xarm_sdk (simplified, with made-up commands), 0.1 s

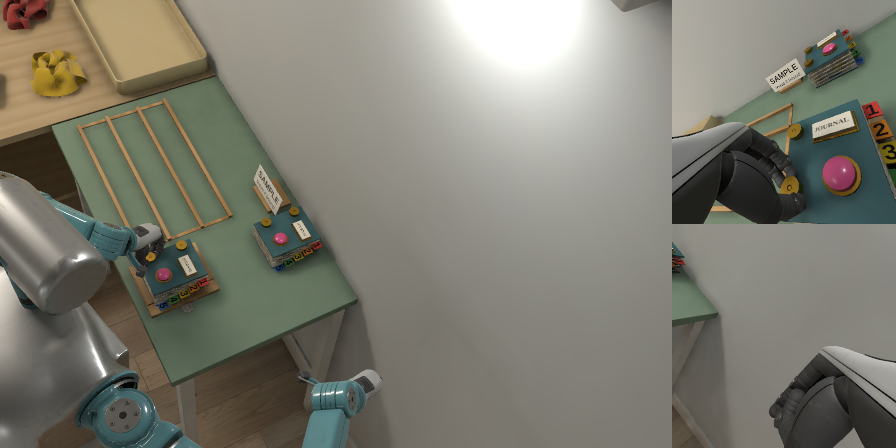R 469 -414 173, 1 0 -100, 100 -9 1, 0, tips 21 44 80, 18 48 125, 6 43 74. L 388 185 84, 0 0 -100, -96 -29 0, 16, tips 17 -31 124, 24 -62 125, 6 -63 125. Base. Camera -103 -664 1665, 47 33 -82, 70 -70 12
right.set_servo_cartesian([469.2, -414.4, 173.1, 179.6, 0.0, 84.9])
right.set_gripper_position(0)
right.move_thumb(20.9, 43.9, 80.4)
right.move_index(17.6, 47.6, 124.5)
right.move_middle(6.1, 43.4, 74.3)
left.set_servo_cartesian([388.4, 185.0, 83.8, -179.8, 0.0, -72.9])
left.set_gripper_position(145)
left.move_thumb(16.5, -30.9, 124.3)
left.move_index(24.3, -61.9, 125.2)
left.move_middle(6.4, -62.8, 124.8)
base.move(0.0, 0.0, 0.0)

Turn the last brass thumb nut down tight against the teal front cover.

right.set_servo_cartesian([469.3, -414.1, 173.4, 179.6, 0.0, 84.9])
right.move_thumb(21.0, 43.7, 80.1)
right.move_index(17.1, 47.0, 124.0)
right.move_middle(6.1, 43.3, 74.9)
left.set_servo_cartesian([388.5, 185.0, 83.0, -179.8, 0.0, -94.2])
left.set_gripper_position(12)
left.move_thumb(18.2, -56.6, 114.7)
left.move_index(22.2, -50.0, 121.3)
left.move_middle(6.1, -51.6, 120.1)
base.move(0.0, 0.1, 0.0)
